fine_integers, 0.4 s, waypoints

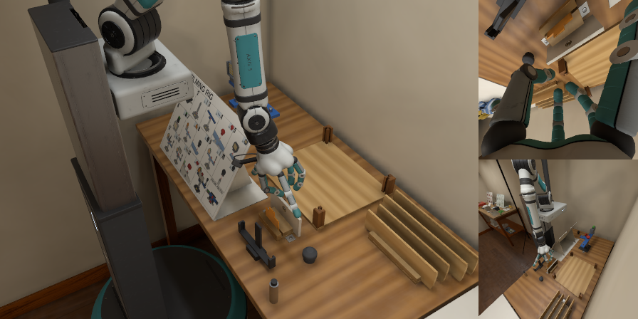R 306 -331 172, 30 -17 -94, 95 0 31, 28, tips 0 -22 146, 113 -36 129, 13 18 146, -13 17 147, -111 -36 130. Base. Camera -225 -1072 1024, 36 68 -64, 87 -49 -4
30636,-33138,17181,20077,19550,1442,2772,0,-2213,14629,11274,-3648,12915,1303,1770,14647,-1265,1735,14656,-11144,-3647,13043,0,0,0

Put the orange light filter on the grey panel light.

27474,-33707,14107,20229,19621,1586,2806,0,-2220,14629,11280,-3691,12924,1251,1785,14595,-1280,1763,14541,-11362,-3646,12816,9,-5,-2
